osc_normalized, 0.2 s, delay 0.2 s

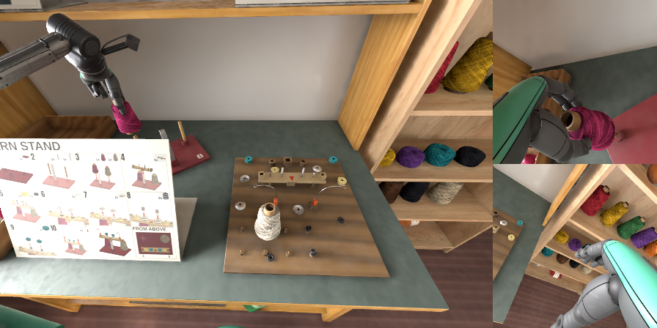R 353 -370 436, 0 0 -100, 100 0 0, 96, tips 15 -12 123, 21 106 124, 4 106 125, -13 107 122, -28 104 102. L 578 508 232, 0 0 -100, -70 -71 0, 43, tips 14 -16 124, 24 -74 125, 6 -75 125, -10 -43 56, -22 -42 51. Base. Head 12 39. Camera 126 19 509, 70 17 -70, 21 -98 -2

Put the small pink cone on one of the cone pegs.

[0.000, 0.000, 0.000, 0.000, 0.000, 0.000, -1.00, 0.000, 0.000, 0.000, 0.000, 0.000, 0.000, 0.000, 0.000, 0.000, 0.000, 0.000, 0.000, 0.000, 0.000, 0.000, 0.000, 0.000, 0.000, 0.000, 0.000, 0.000, 0.40, 0.000, 0.000, 0.000, 0.000, 0.000, 0.000, 0.000, 0.000, 0.000, 0.000, 0.000, 0.000, 0.000, 0.000, 0.000, 0.000, 0.000, 0.000, 0.000, 0.000]
